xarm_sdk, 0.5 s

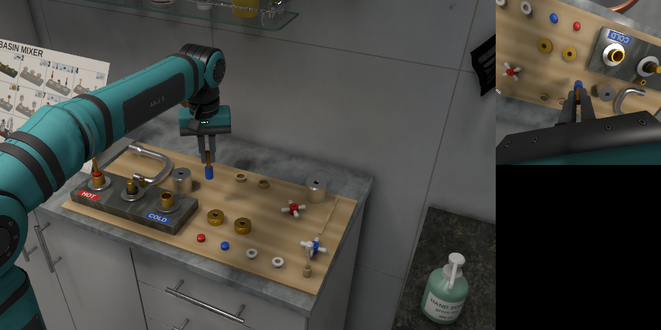R 594 -148 146, 1 -1 -100, -28 96 -1, 9. Base. Camera -285 -425 779, 80 17 -58, 20 -98 -1
arm.set_servo_cartesian([594.2, -147.8, 146.0, -179.6, 0.2, -163.8])
arm.set_gripper_position(69)
base.move(0.0, 0.0, 0.0)

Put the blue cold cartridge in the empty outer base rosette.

arm.set_servo_cartesian([529.8, -62.6, 146.7, -180.1, 0.2, -163.8])
arm.set_gripper_position(0)
base.move(-0.1, -0.2, 0.0)
